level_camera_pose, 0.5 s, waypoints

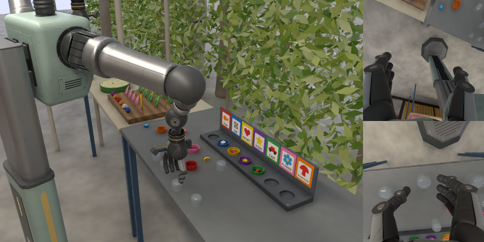R -32 711 1045, -2 100 3, -44 -4 90, 56, tips 0 -38 145, 23 36 146, 0 36 147, -23 36 147. L -446 320 1508, 0 100 -1, 69 -1 -73, 126, tips 0 76 145, 23 -74 147, 0 -74 147, -23 -74 147. Base. Camera 780, -1 43 90, 100 2 0
R492678511498600503456496590056t500500500i500500500m500500500r500500500 L389580627500600499569499427126t500500500i500500500m500500500r500500500 B500500500

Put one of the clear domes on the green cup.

R492686512498600503456496590049t500505500i500495500m500495500r500495500
